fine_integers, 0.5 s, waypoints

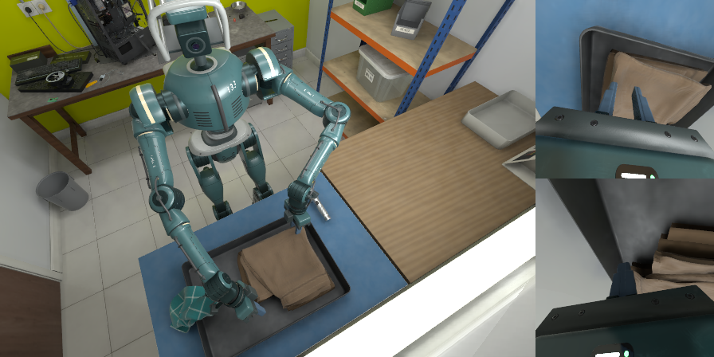R 723 -147 99, 46 37 -81, -87 0 -49, 0. L 526 95 108, 17 -11 -98, 99 0 17, 27. Base. Camera 822 -127 1021, -50 21 -84, 44 89 -4
72298,-14746,9933,-18672,16859,-1227,0,52562,9465,10752,20945,20691,670,2735,0,0,0

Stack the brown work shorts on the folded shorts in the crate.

72301,-14791,9947,-18653,16887,-1240,0,66208,12783,14332,19255,18063,1203,1089,8,-5,0
